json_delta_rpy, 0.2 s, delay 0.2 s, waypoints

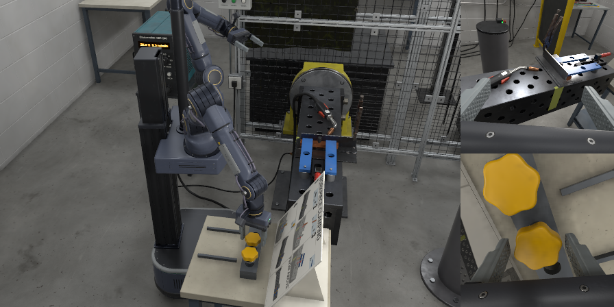R 276 -593 84, 0 0 -100, -92 39 0, 66. L 262 338 426, 76 -57 -30, -58 -81 6, 110. Base. Camera 277 -1718 1177, -5 83 -55, 100 5 -2

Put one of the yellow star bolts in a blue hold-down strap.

{"right": {"position": {"x": 0.0, "y": 0.0, "z": 1.1}, "rotation": {"roll": 0.3, "pitch": 0.2, "yaw": 0.5}, "grip": 0.12}, "left": {"position": {"x": -0.2, "y": 0.3, "z": 0.0}}, "base": {"forward": 0.1, "left": 0.3, "turn_left": 0.0}}
